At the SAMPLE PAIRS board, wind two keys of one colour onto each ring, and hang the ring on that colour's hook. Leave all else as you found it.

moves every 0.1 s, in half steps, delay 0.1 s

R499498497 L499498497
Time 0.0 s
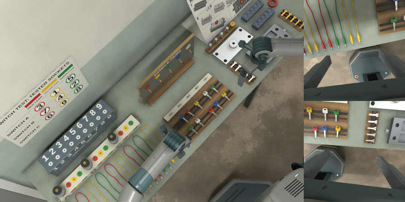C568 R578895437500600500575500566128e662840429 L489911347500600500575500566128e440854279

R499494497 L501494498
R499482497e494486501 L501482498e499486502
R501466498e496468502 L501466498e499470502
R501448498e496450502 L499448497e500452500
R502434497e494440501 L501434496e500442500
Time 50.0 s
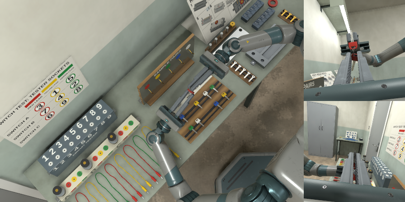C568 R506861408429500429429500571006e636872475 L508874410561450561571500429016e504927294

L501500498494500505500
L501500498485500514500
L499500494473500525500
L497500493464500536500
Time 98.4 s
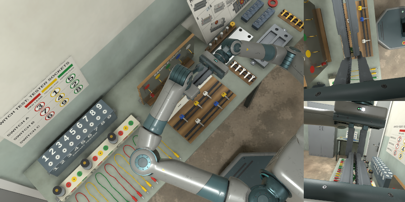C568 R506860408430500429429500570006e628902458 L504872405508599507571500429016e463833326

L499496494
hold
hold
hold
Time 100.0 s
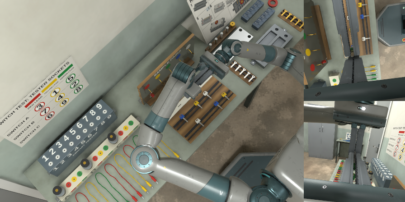C568 R507860408430497429429500570006e628903457 L504872405509599509571500429001e464826327

R506500502484500516500 L503508499552500448500
R508498503484500516500 L504508501556500446500
R508500506484500516500 L506506502557500445500e488614368
R508500506484500516500 L507504504557500445500
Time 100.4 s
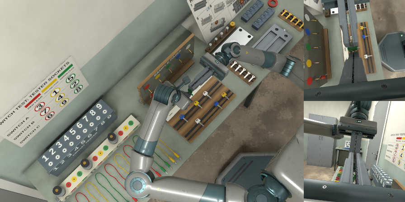C568 R507861409430485430429500570006e629910451 L504873406536586536571500429001e458841308

R508500506483500518500 L508504506557500445500
R508500506483500518500 L508504506557500445500
R508502506483500515500 L508504506558498443500
R508502506483500515500 L508502506558498443500
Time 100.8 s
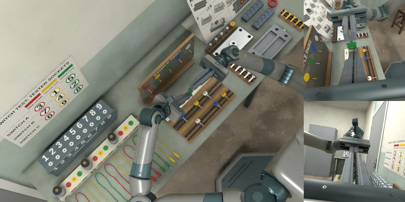C568 R508861410433472432429499570006e628918444 L505874406559556558570500429001e458860288

R508502506483500515500 L509500508558498443500
R509502504484500516500 L510500510557500445500
R508502506484500516500 L510498510557500445500
R508504506483500518500 L510496510557498445500
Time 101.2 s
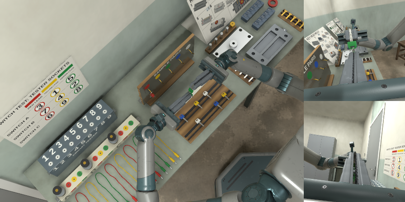C568 R509862411435461434429500570006e627924436 L506875407570514570570500429001e467884279

R508504506483500518500 L509494508557498445500
R508504506484500516500 L510494507555498448500e637664562
R508504506485500514500 L508494506549500453500e646648577
R508502503488500511500 L509494504539500464500e628614575
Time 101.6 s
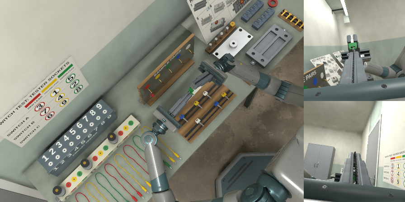C568 R510862412439450439429500570006e625929427 L507874409567470568571500429001e484910283

R506502502 L508496503528500473500e600578563
R504498501495500504500 L506496502517500482500e561544542
R503498499 L504496501508500491500
hold
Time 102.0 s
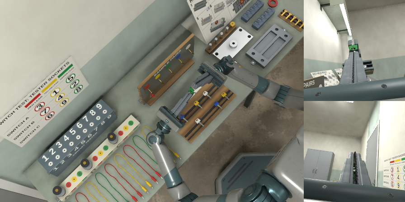C568 R511863412442444441429500570006e624931422 L508874409561451562571500430001e502926292

hold
hold
R503498499500500500514
hold
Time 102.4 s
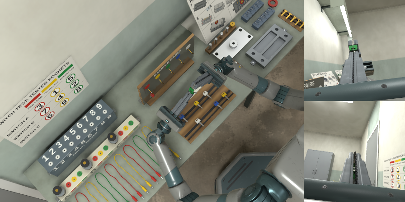C568 R511863412442444441429500570020e623931421 L508874409561450562571500430001e504927293

hold
hold
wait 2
R508504506
R519514515
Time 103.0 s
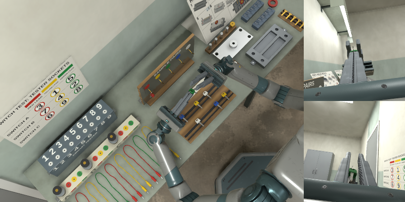C568 R511863412442444441429500570020e624931421 L508874409561450562571500430001e504927293

R537532530507498500500 L503500502497500505500
R556552543519494501500e537490535 L504506508490500510500
R571568546536488500500e540472566 L504514515481498521500
R576576542554480498500e535452591 L504522522470498530500
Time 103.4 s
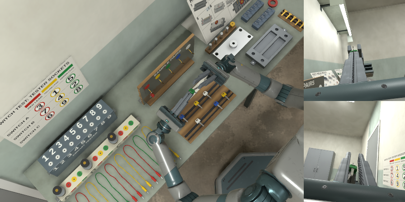C568 R517869417443447437428496569020e629930426 L508875410562453563571500430001e501925293

R575576532567476497500 L504530529460496541500
R571574524574472497500 L502536533455496549500
R567572522575472496500 L499542533451494554500
R566570521577472497500 L497544532447494556500
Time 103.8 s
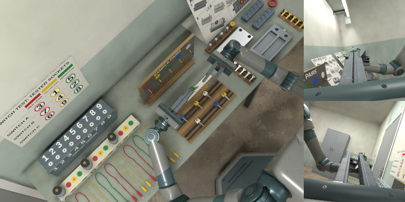C568 R527880422450471419421478557020e634923439 L509879414568478570572501431001e490916290

R563570521577472497500 L494544530447494556500
R561570520577472497500 L493542529446494558500
R559570521577472497500 L491542528447494556500e421370545
R557570519577472497500 L489540527446494558500e433374563
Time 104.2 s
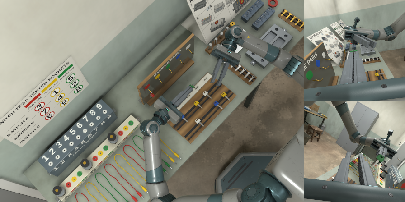C568 R537892425463510407413460530020e636910453 L508886420566520572573504432001e474898291

R554570520577474497500e507432553 L488540525446494558500e448382580
R551572518577474497500e511430551 L484538523446494558500e462390598
R546572514577474497500e511432548 L481538524446494558500
R544572510577472497500e509428547 L481536524446494558500
